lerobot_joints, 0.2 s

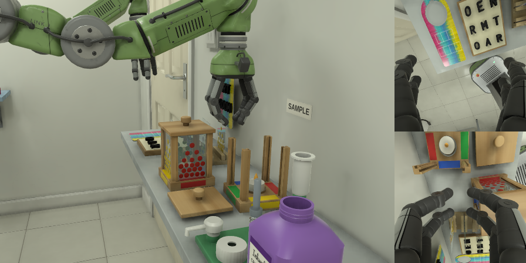R joints 28 16 46 51 118 150 -60, 530 -442 161, 0 0 -100, -86 51 0, 20, tips 18 -18 146, 18 18 147, -18 17 147, -18 -18 146. L joints -19 47 1 75 108 166 170, 617 -1 219, 6 -8 -99, -71 -70 1, 126, tips 18 74 147, 18 -74 147, -18 -74 147, -18 74 147. Torso joints 795. Camera -69 -959 333, 67 70 -25, 72 -69 1
{"right_j1.pos": 28.4, "right_j2.pos": 16.4, "right_j3.pos": 46.1, "right_j4.pos": 51.3, "right_j5.pos": 118.4, "right_j6.pos": 149.5, "right_j7.pos": -59.5, "right_grip.pos": 16, "right_thumb_x.pos": 18.4, "right_thumb_y.pos": -17.7, "right_thumb_z.pos": 146.3, "right_index_x.pos": 18.4, "right_index_y.pos": 18.4, "right_index_z.pos": 146.5, "right_middle_x.pos": -18.4, "right_middle_y.pos": 17.4, "right_middle_z.pos": 146.8, "right_ring_x.pos": -18.4, "right_ring_y.pos": -18.2, "right_ring_z.pos": 146.4, "left_j1.pos": -18.8, "left_j2.pos": 47.0, "left_j3.pos": 1.3, "left_j4.pos": 75.3, "left_j5.pos": 107.8, "left_j6.pos": 165.8, "left_j7.pos": 169.5, "left_grip.pos": 100, "left_thumb_x.pos": 18.4, "left_thumb_y.pos": 74.0, "left_thumb_z.pos": 146.6, "left_index_x.pos": 18.4, "left_index_y.pos": -74.1, "left_index_z.pos": 146.5, "left_middle_x.pos": -18.4, "left_middle_y.pos": -74.1, "left_middle_z.pos": 146.5, "left_ring_x.pos": -18.4, "left_ring_y.pos": 74.1, "left_ring_z.pos": 146.5, "t1.pos": 795.4}

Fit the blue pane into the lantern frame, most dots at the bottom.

{"right_j1.pos": 21.8, "right_j2.pos": 13.1, "right_j3.pos": 48.2, "right_j4.pos": 53.4, "right_j5.pos": 116.1, "right_j6.pos": 152.6, "right_j7.pos": -55.4, "right_grip.pos": 13, "right_thumb_x.pos": 18.4, "right_thumb_y.pos": -15.7, "right_thumb_z.pos": 146.3, "right_index_x.pos": 18.4, "right_index_y.pos": 14.3, "right_index_z.pos": 145.5, "right_middle_x.pos": -18.4, "right_middle_y.pos": 13.3, "right_middle_z.pos": 145.8, "right_ring_x.pos": -18.4, "right_ring_y.pos": -15.2, "right_ring_z.pos": 145.4, "left_j1.pos": -18.9, "left_j2.pos": 47.0, "left_j3.pos": 1.3, "left_j4.pos": 75.4, "left_j5.pos": 107.8, "left_j6.pos": 165.8, "left_j7.pos": 169.6, "left_grip.pos": 100, "left_thumb_x.pos": 18.4, "left_thumb_y.pos": 74.0, "left_thumb_z.pos": 146.6, "left_index_x.pos": 18.4, "left_index_y.pos": -74.1, "left_index_z.pos": 146.5, "left_middle_x.pos": -18.4, "left_middle_y.pos": -74.1, "left_middle_z.pos": 146.5, "left_ring_x.pos": -18.4, "left_ring_y.pos": 74.1, "left_ring_z.pos": 146.5, "t1.pos": 795.4}
